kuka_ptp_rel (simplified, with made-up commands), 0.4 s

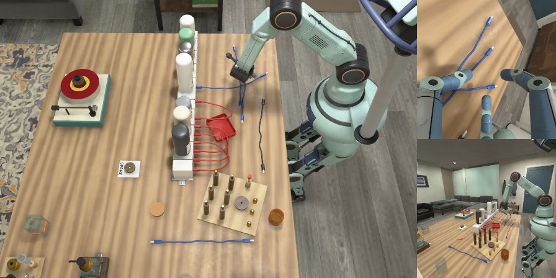R joints 5 37 121 111 -49 41, 347 -210 110, -16 -70 -70, -93 -14 35, 52, tips 0 -34 147, 30 17 147, -30 17 147. Torso joints 285. Base. Camera 505 965 1469, 1 -50 -87, -100 -1 0

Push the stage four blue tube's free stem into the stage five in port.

PTP_REL {A1 5.97, A2 1.47, A3 -4.17, A4 15.97, A5 -2.59, A6 -1.33}
GRIP(51.9)
